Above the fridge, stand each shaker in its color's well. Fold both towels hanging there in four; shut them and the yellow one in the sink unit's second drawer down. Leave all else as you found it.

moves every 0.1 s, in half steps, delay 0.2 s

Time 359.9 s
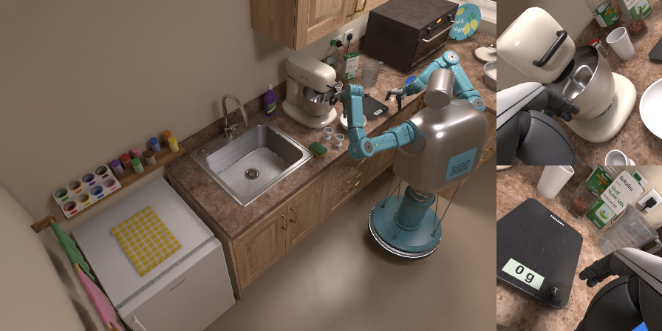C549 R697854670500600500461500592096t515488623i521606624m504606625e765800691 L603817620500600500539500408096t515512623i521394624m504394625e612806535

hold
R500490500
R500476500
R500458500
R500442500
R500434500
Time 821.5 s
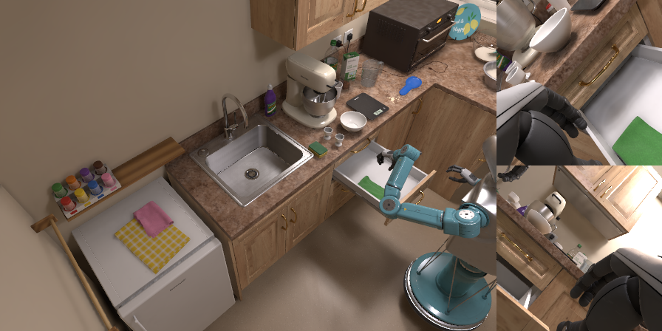C549 R763906572449560562462420546032t515523625i521570625m504570625e859863549 L662870563500600500552500415042t515482625i521425625m504425625e643852484

R486492517494498501500t500490500i500511501m500511501 L496492502500502500500t501509500i500491500m500491500
R473486535491496503500t500487500i500513500m500513500 L493486503502502501500
R457480551487494506500 L490478505503502499500t500505500
R448474562482494505500 L488474507503502499500
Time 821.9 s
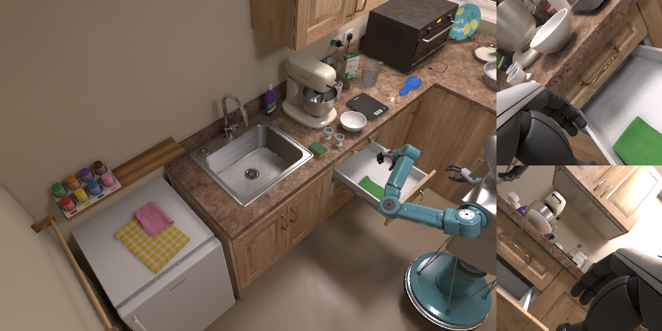C549 R762906573449561561462420547041t515519625i521575626m504575626e858863550 L662869563500600500552500414051t515486625i521420625m504420625e643851484

R448472566482494505500i500502500m500502500 L487474509503502499500
R448474566482494505500 L487474509504502500500
R448474566482494505500 L486474507504502500500
R447472563482494505500 L486474507504502500500
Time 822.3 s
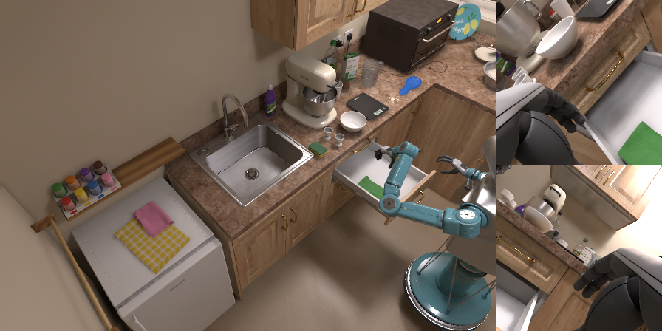C549 R751901586444565551463425554059t515510625i521584625m504584625e855862557 L660864565500600502550501414060t515490625i521416625m504416625e643849484

R447468561482494505500e469502537 L487474509504502498500
R444460550482494502500e464500541 L487474509504502498500
R441450536483496496500e459496545 L486476510504502500500
R439442525484496492500 L486476510504502500500
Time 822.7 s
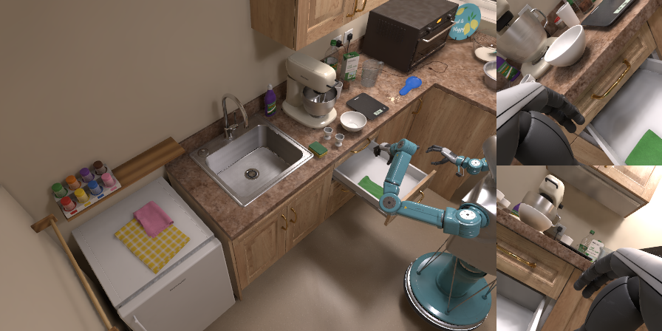C549 R740895599439568540463431562060t515509625i521584625m504584625e849863564 L657859567501600505549504413060t515491625i521416625m504416625e642846485

R439438520482496491500 L486476510503504499500
R440438519480496490500 L485476512503504499500
R439436518480496490500 L487476513504502500500
R439436518482496491500 L487476513504502500500
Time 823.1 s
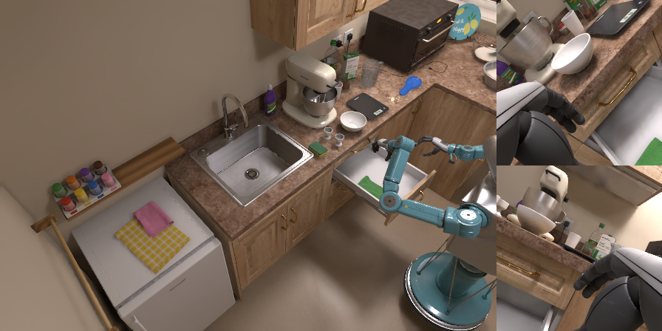C549 R727884605441575529458441569060t515509625i521584625m504584625e839862574 L654853569501600507547506412060t515491625i521416625m504416625e642844485

R439436518482496491500 L485476512
R440434516484496487500 L487476513503504499500
R440432509486498484500 L487476513504504500500
R441432500490502479500 L485476512504502500500
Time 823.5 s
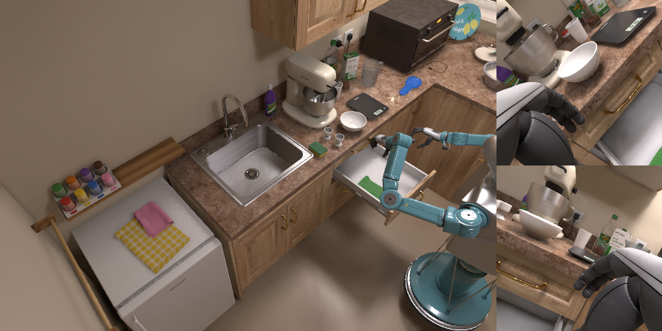C549 R714870609446583516453454575060t515509625i521584625m504584625e823861585 L651848572501600510546508412060t515491625i521416625m504416625e642841487

R441430495495504475500e384450532 L487476513504502500500
R443428492496504473500e384436525 L489478514
R443426492496504473500 L489476514503502499500
R446430491496504473500 L490476512506502499500
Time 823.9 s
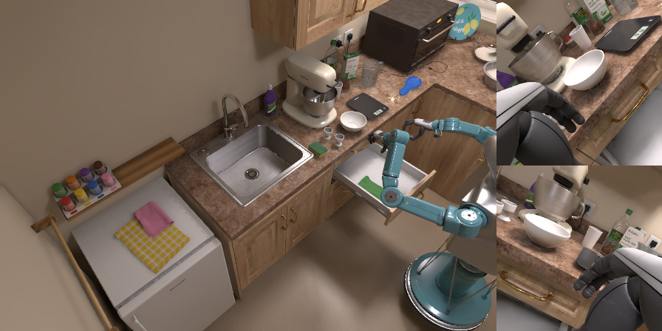C549 R702856609459591510447468579060t515509625i521584625m504584625e800853592 L648843575501599513544511411060t515491625i521416625m504416625e642838488

R451438492496504476500 L491480511
R460450491499504480500 L492484509
R473464494499504487500 L496488507502502501500
R485480497500502493500 L497492505
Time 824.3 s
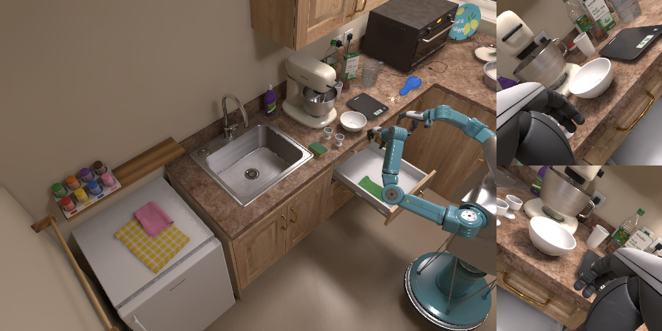C549 R691842607478597507444482581060t515509625i521584625m504584625e777838593 L646838578502599515543513411060t515491625i521416625m504416625e643835490

R494492501
R499498502
hold
hold
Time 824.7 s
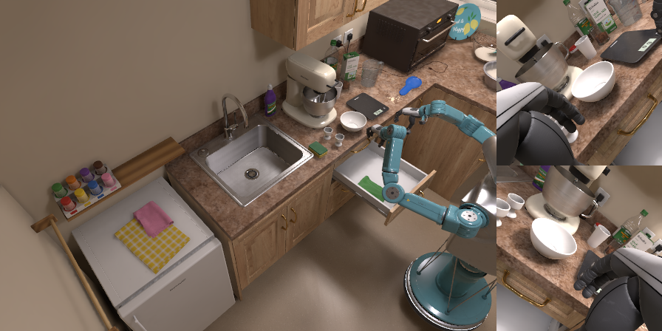C549 R687837606485599506444486582060t515509625i521584625m504584625e770832591 L645837579502599516542513410060t515491625i521416625m504416625e644834490

hold
hold
hold
L498502499
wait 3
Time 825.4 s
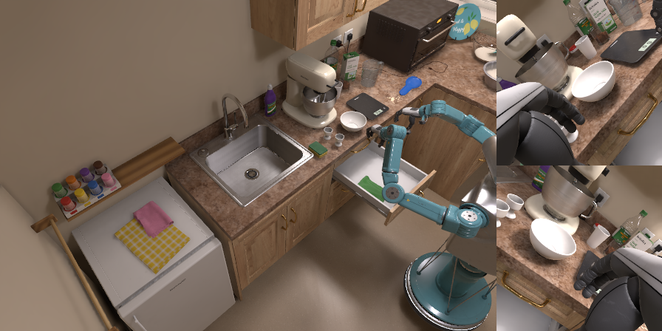C549 R687837607485599507444486582060t515509625i521584625m504584625e770832591 L645837579502599516542513410060t515491625i521416625m504416625e643834490

B500502500
B502508501
B505516503
L497500498 B508524505
B510532506
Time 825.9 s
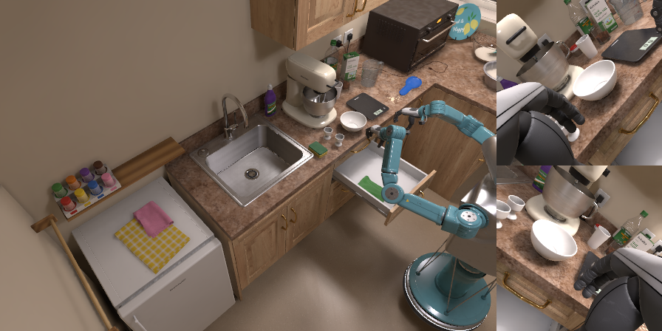C549 R685837605485599506444486582060t515509625i521584625m504584625e769832591 L643837578502599516542514410060t515491625i521416625m504416625e642834489

B512539507
B513545508
B515551509
B517556510
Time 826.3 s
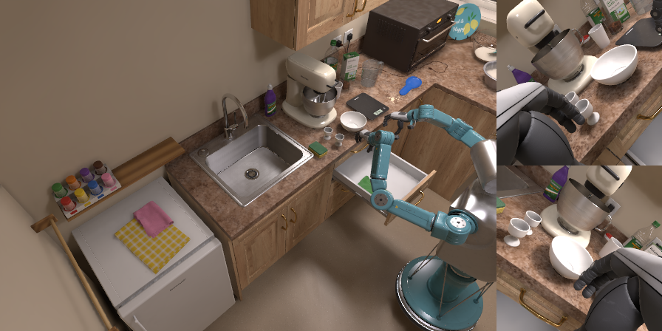C549 R667837598484599506443486581060t515509625i521584625m504584625e753832586 L626837569501599516544514411060t515491625i521416625m504416625e628834482

B518560511
B518563512
B519564512
B519564512
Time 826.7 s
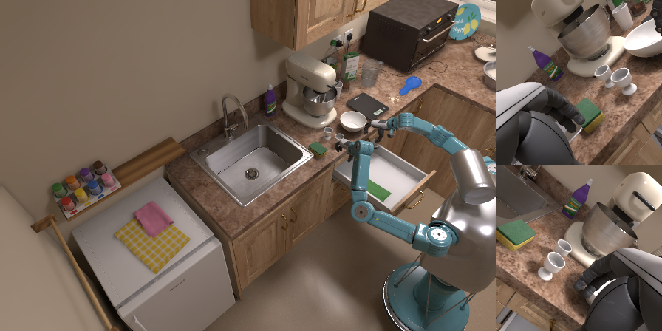C549 R638837584484599506440486579060t515509625i521584625m504584625e725832575 L597837554501599516547513413060t515491625i521416625m504416625e604834467

B519564511
B518562511
B517560511
B517556510
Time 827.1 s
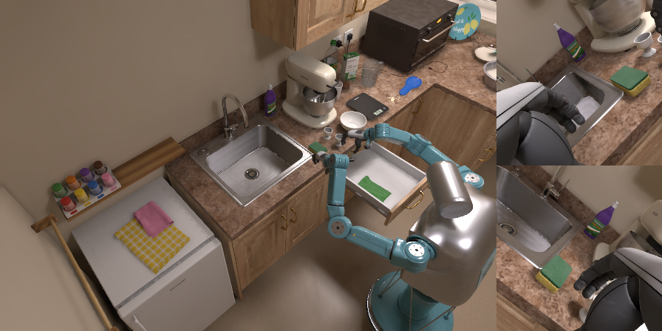C549 R606837567484599505437486576060t515509625i521584625m504584625e693832561 L566837536500599516550514414060t515491625i521416625m504416625e576834449

B516551509
B513545509
B511538507
B509531506
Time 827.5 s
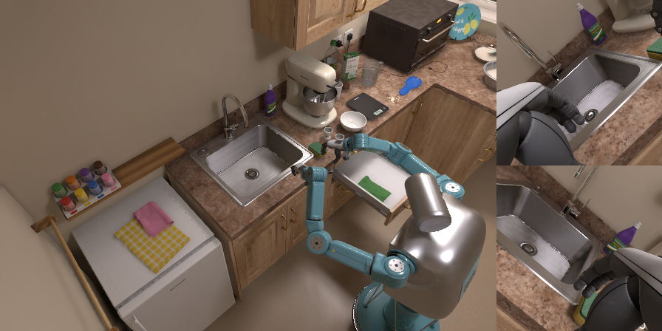C549 R579837552484599505435486574060t515509625i521584625m504584625e666832549 L540837519500599516553513416060t515491625i521416625m504416625e552834433

B507524504
B505516503
B503507501
B502502501
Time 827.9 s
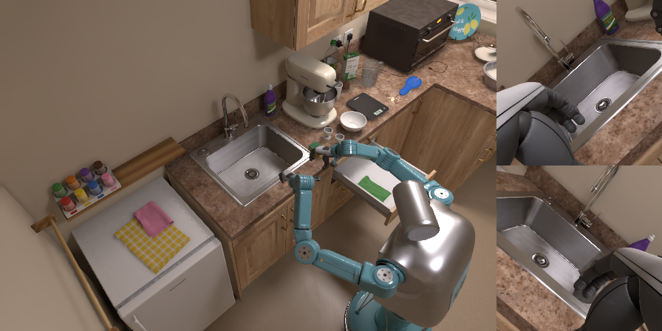C549 R565837543484599505433486573060t515509625i521584625m504584625e650832541 L527837510500599516554514417060t515491625i521416625m504416625e539834423

B506504501
B512510503
B518515504
B523519505
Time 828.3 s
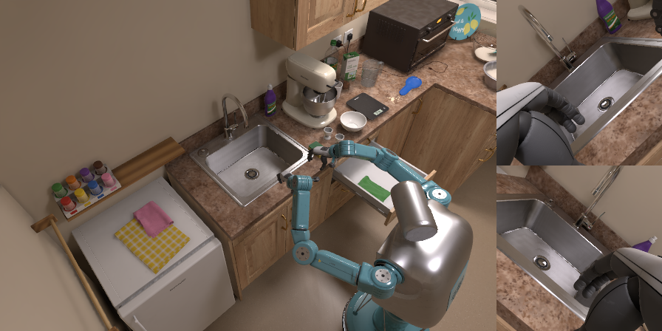C549 R562837543484599504433486573060t515509625i521584625m504584625e647832540 L524836510499599516554514417060t515491625i521416625m504416625e536834422

B528523506
B532527507
B536531508
B540534509
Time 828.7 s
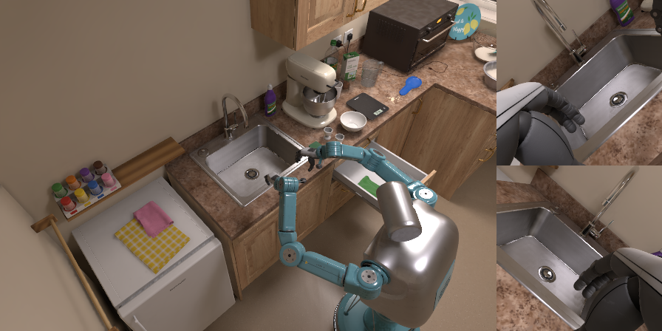C549 R545837542484599504432486572060t515509625i521584625m504584625e632832540 L508836508499599516556514418060t515491625i521416625m504416625e523834421

B544537510
B547539511
B549541511
B551542512
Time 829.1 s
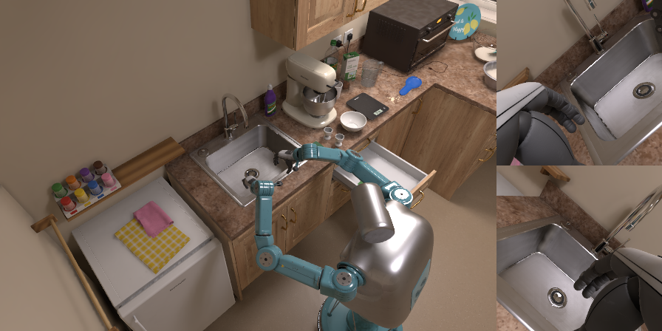C549 R517837540484599504430486570060t515509625i521584625m504584625e605832540 L481837504499599516558514420060t515491625i521416625m504416625e499834417

B552544512
B553545512
B553545512
B553544512
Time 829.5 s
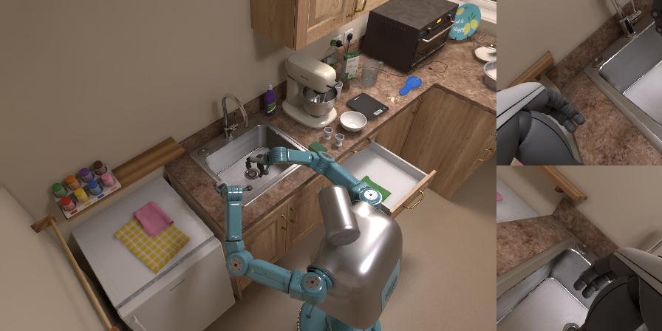C549 R482837535484599503427486567060t515509625i521584625m504584625e570832539 L447837499498599516561514422060t515491625i521416625m504416625e469834413

B552543512
B550542511
B548541511
B546539510
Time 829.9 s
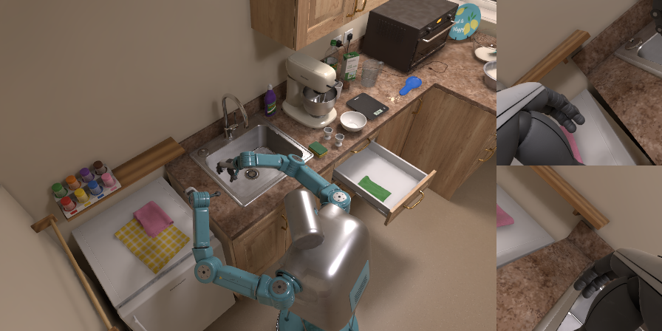C549 R447837530484599502425486564060t515509625i521584625m504584625e535832537 L413837492498599516564513424060t515491625i521416625m504416625e438834407

B543536510
B540532509
B536529508
B531526507
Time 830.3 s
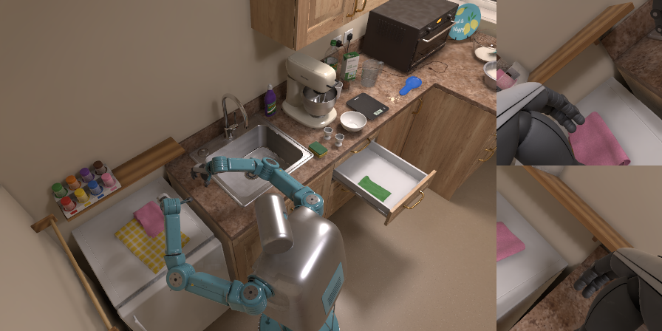C549 R416837524484599502423486562060t515509625i521584625m504584625e503832534 L384837485497599516566513426060t515491625i521416625m504416625e411834400

B526522506
B521518505
B516513503
B511509502
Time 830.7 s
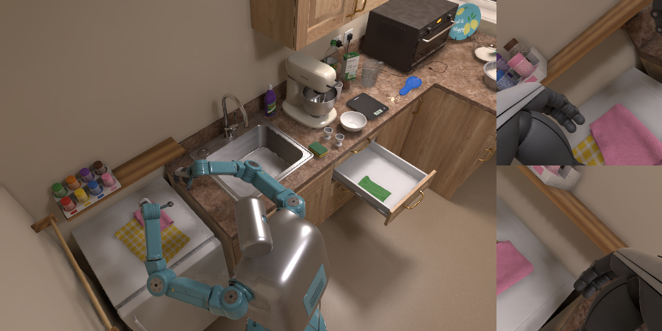C549 R397837519484599502422486560060t515509625i521584625m504584625e482832531 L365837480497599516568513428060t515491625i521416625m504416625e393834396

B506504501
hold
hold
hold
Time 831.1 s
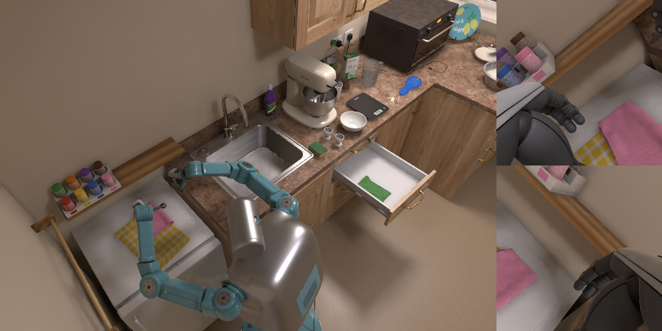C549 R391837518484599501421486560060t515509625i521584625m504584625e474832530 L359837478497599516568513428060t515491625i521416625m504416625e386834394

hold
hold
hold
B501501500
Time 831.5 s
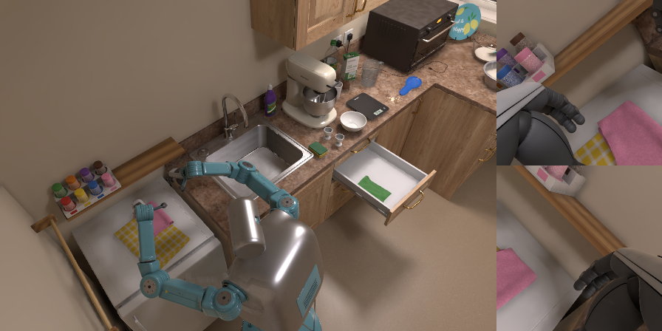C549 R391837518483599501421486560060t515509625i521584625m504584625e474832530 L360837479497599516568514428060t515491625i521416625m504416625e387834394

B509506500
B522513500
B532518500
B533519500
B524515500
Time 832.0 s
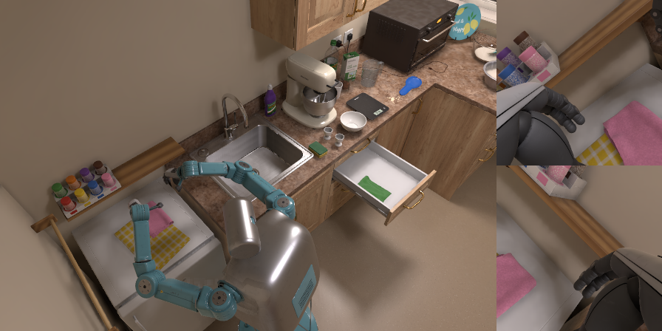C549 R384837519483599501421486560060t515509625i521584625m504584625e469832530 L353836479496599516568514428060t515491625i521416625m504416625e381834394

B510507500
hold
hold
hold
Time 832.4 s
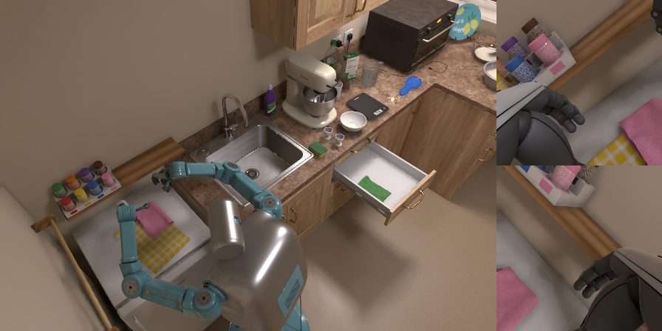C549 R373837519484599501421486560060t515509625i521584625m504584625e457832531 L342837479497599516568513428060t515491625i521416625m504416625e369834395

hold
hold
hold
R492508495t500499500i500501500m500501500 L494510498498500499500t500501500i500499500m500499500
R482518488499500497500 L485520497
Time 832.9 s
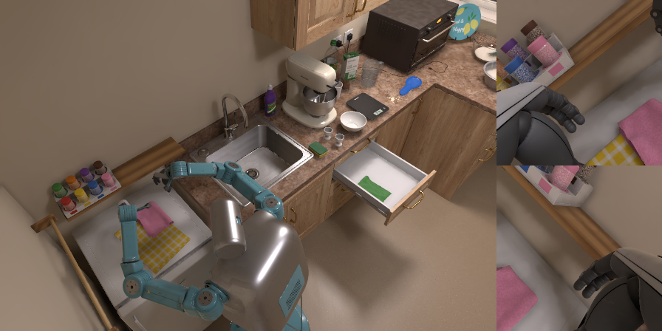C549 R374837519483599501421486560060t515509625i521584625m504584625e457832531 L343837479497599516568514428060t515491625i521416625m504416625e370834395

R470530480498500496500 L473534494497500498500m500499500
R461538475496498495500 L467542493495500497500
R458542473497498493500 L465548492495500497500
R457542475499500494500 L462548492495500497500
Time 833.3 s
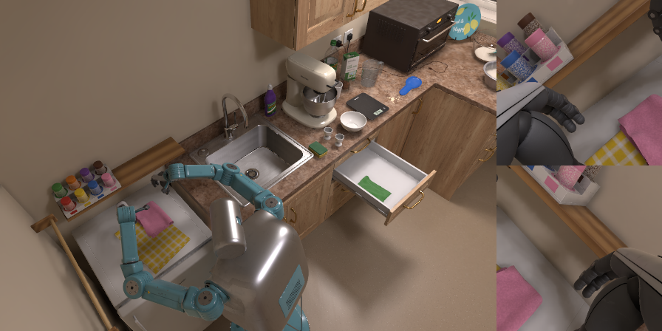C549 R371840517485599501421488560061t515509625i521585625m504585625e455833528 L340841478498599514568512428061t515491625i521415625m504415625e369835394

R458542473498500496500 L462548492496500495500
R458544473496500495500 L464548493496500495500
R457542475496500495500 L467548493495500497500
R459542476498498496500 L470550495495500497500
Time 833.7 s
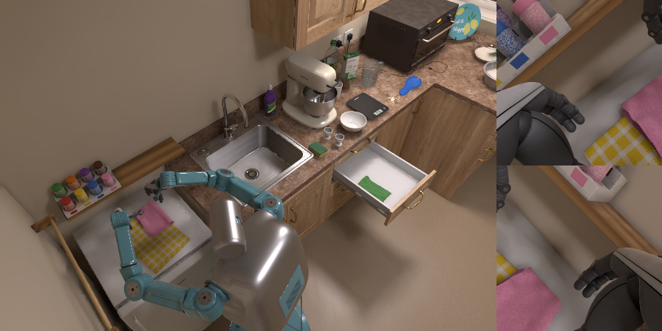C549 R362849511489599498420493560061t515509625i521585625m504585625e448835521 L332851477501599510569507428061t515491625i521415625m504415625e370839393

R465546480499498497500 L477554499
R473552487499500497500 L486556503
R481558497 L491558506
R488560504 L491558506
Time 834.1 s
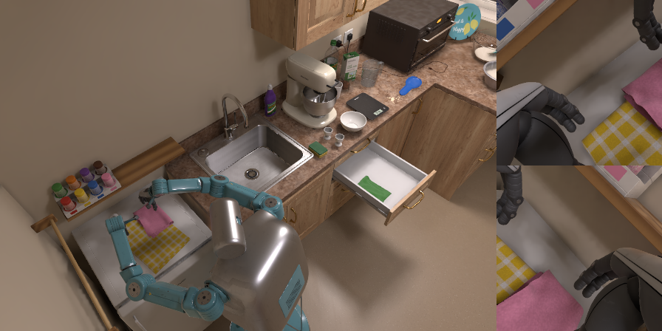C549 R353859506493600496419497559061t515509625i521585625m504585625e443837513 L326862476504600507569503427061t515491625i521415625m504415625e370842394

R491558506 L494554506
R494548506 L495546504
R495536504e503510502 L496534502
R497524505 L496522502
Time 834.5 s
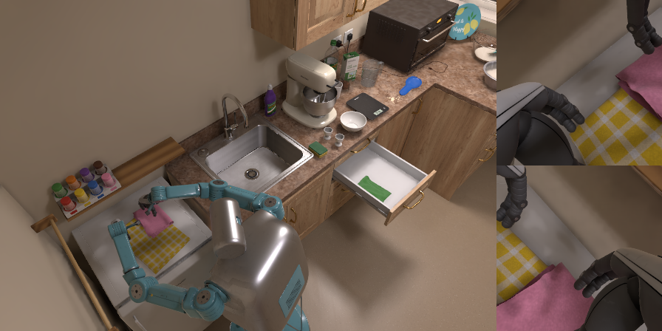C549 R350871506494600496420497560061t515509625i521585625m504585625e442842511 L324874477503600507569503427062t515491625i521415625m504415625e372847394

L499510502
R500504500
hold
hold
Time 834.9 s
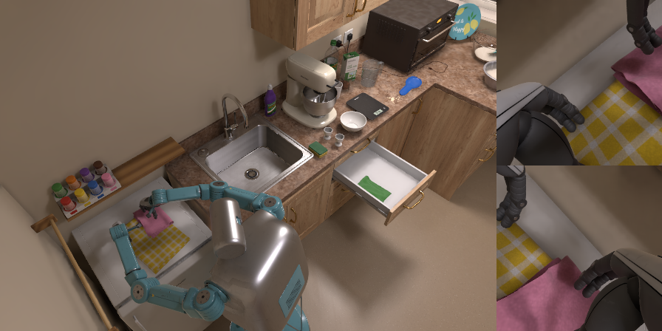C549 R349877507494600496420497559061t515509625i521585625m504585625e442844511 L323879477503600507569503427062t515491625i521415625m504415625e372850395

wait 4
R500502500
R500504500 L500504500
R500506500 L500508500
R500508500 L500508500
R500508500 L500508500
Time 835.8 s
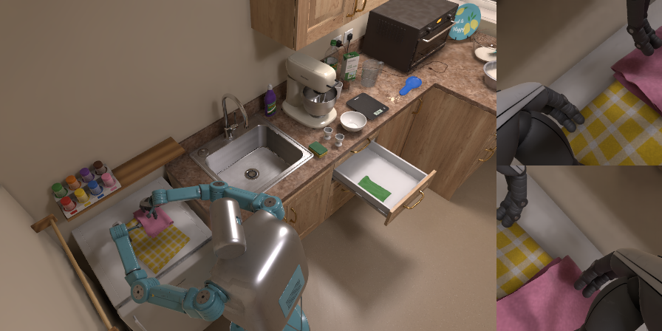C549 R349877507494600496420497559061t515509625i521585625m504585625e442844511 L323879477503600507569503427062t515491625i521415625m504415625e372850394

R500508500 L500508500
R500506500 L500508500
R500506500 L502508501
R500508500 L502508501
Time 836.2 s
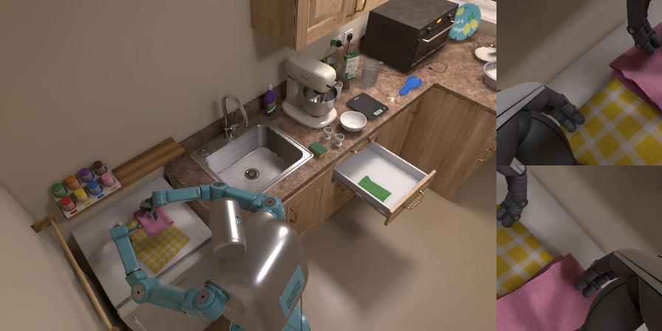C549 R349879507494600496420497560061t515509625i521585625m504585625e442845511 L323881477503600507569503427062t515491625i521415625m504415625e373851394

R500508500 L500508500
R500508500 L500508500
R500508500 L500508500
R500508500 L500510500
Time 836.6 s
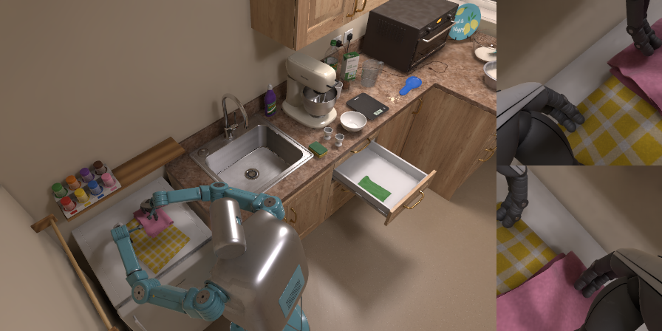C549 R349881507494600496420497560061t515509625i521585625m504585625e443846511 L324883477503600507569503427062t515491625i521415625m504415625e373852394

R499508502
R499508502t500503500i500498500m500499500 L500510500t500498500i500502500m500501500
R500510500t501509500i500494500m500497500 Lt500492500i500506500m500503500
Rt501516499i500490500m500495500 Lt501486499i500510500m500505499
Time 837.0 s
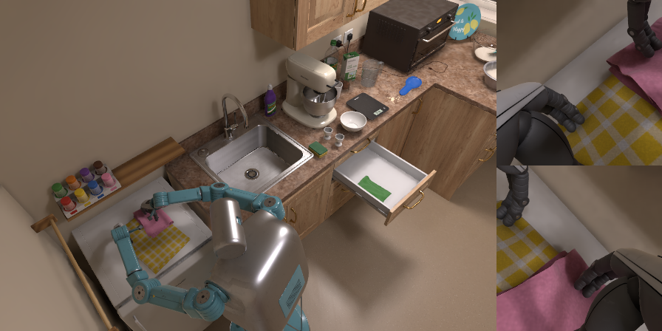C549 R349882507494600496420497560062t515509625i521585625m504585625e443847511 L324883477503600507569503427062t515491625i521415625m504415625e373852394

Rt501517498i500490499m500494499 Lt501485499m500506500
R499510502t500511498m500493499 L497510501t501490499i500505500m500505500
Rm500493500 Li500503500m500505500
Rt500501500m500496500 Lt500498500
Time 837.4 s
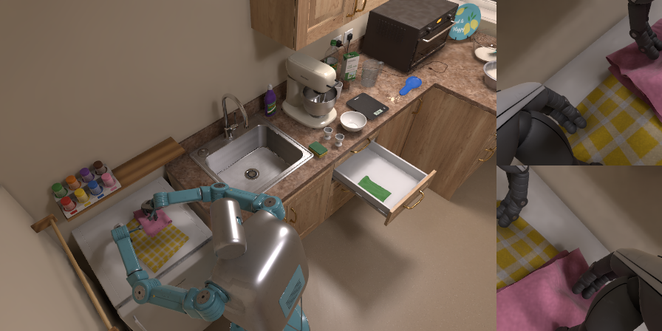C549 R349882506493600496420497559044t516519624i521576625m504582625e443847511 L324883477503600507569503427046t515482624i521424625m504419625e373852395

Rt500496501i500503501m500500501 Lt500502501i500498500m500501500
Rt500492501i500507501m500503500 Lt499507501i500494500m500497500
Rt499491501i500508501m500504501 L498510499t499508500i500493500m500496500
Rt499490501 Lt499509500m500496500
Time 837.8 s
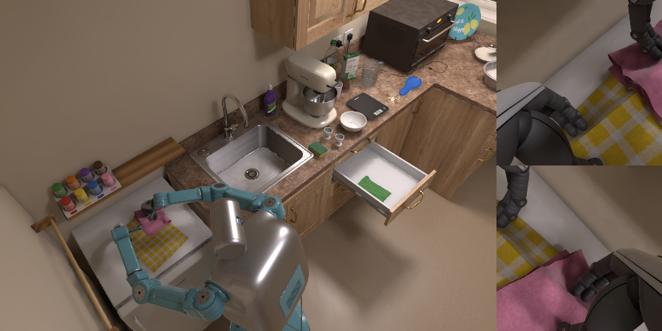C549 R349883506493600496420497559039t516522623i521574625m504577625e443847511 L324883478503600507569503427041t516480624i521426625m504423625e373852395

Rt499491501i500504500m500503501 Lt500509500
Rt499492500m500503500 Lt500508500
Rt499493500i500500499 Lm500499501
Rt499496500i500497500m500501500 Lt500499500i500501500
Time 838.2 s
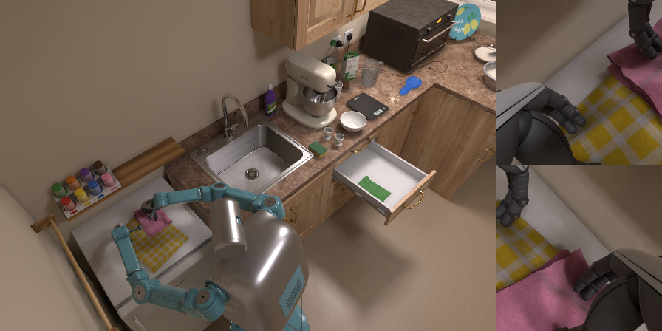C549 R349882507493600496420497559051t515515624i521581626m504580625e443847511 L324883478503600507569503427051t515485624i521419625m504419625e373852395

Rt500503500i500498500m500499500 Lt500493500i500504500m500501500
Rt500510499i500496500m500497500 Lt501488500i500507500m500503500
Rt501515498i500493499m500495499 Lt501487499i500507499m500504499
Rt501521497i500488499m500493499 Lt501482498i499510499m500507499
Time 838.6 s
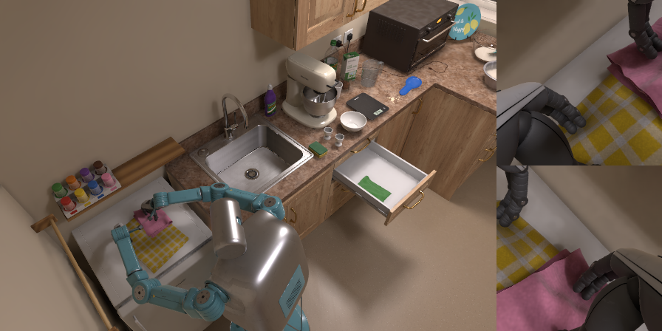C549 R349882507493600496420497560051t515514624i521580625m504581625e443847511 L324883477503600507569503427050t515485624i521422625m504418625e373852395

R499510502t501517497i500490499m500492499 Lt501488498i500507499m500506499
Ri500492499m500493500 Lm500505500
R499508502t500504500i500497500 Lt500498500i500502500m500504500
Rt500500501 Lt499500500
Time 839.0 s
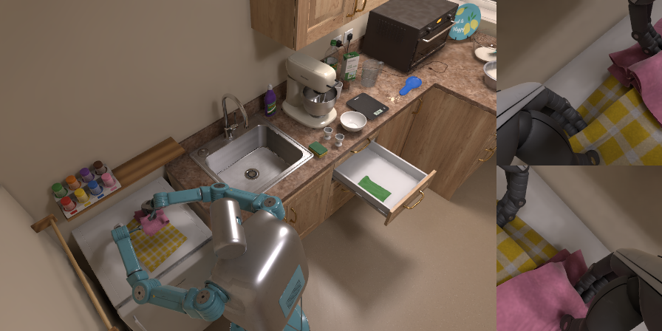C549 R349883507493600496420497559024t516532622i521569624m504574624e443847511 L324884477503600507569503427027t516470622i521431624m504425624e373852394

Rt499495502i500502501m500499501 L498510499498498499500t499504501i500499500m500501500
R500510500t499491502i500503501m500499501 Lt499506502i500498501m500498501
Rt499490502i500503501 Lt499509502i500497501m500502501
Rt499495501i500501500m500500501 L498512499t499505502i500500501m500503501
Rt499495501m500497500 Lt500501501m500500501
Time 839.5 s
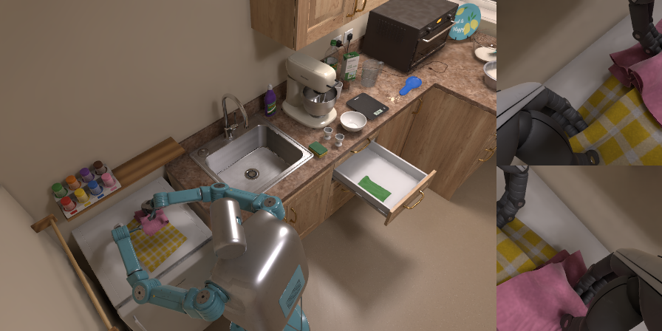C549 R349883507493600496420497559025t516531623i521569625m504572625e443847511 L324884478503600507569503428027t516471623i521431625m504427624e373852395

Rt499495501m500496500 L499512497t500493499i500507499m500501500
R500510500t499494501m500496500 Lt501486497i500511498m500504499
Rt499496501m500499500 L498512499t501485496i500511497m500505498
Rt500506499i500495499m500498499 Lm500504499
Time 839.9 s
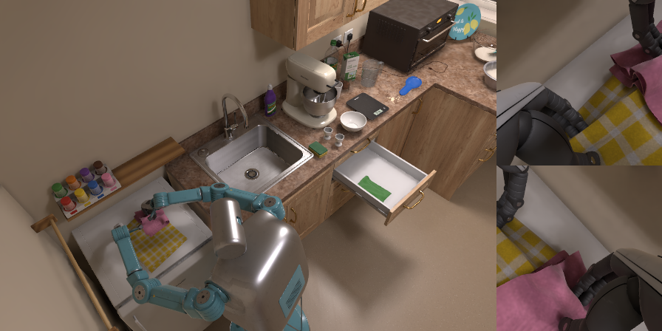C549 R349883507493600496420497559027t516527623i521569625m504570625e443847511 L324883478503600507569503428025t516470623i521433625m504429625e373852395

Rt501515497i500490498m500496499 Lt500497499i500504499
Rt502521494i499487497m500493498 Lt499501501i500501500m500500501
Rt502518494i499489497m500493498 Lt500497500i499504499m500501501
Rt501513495m500493498 L498510499m500502501
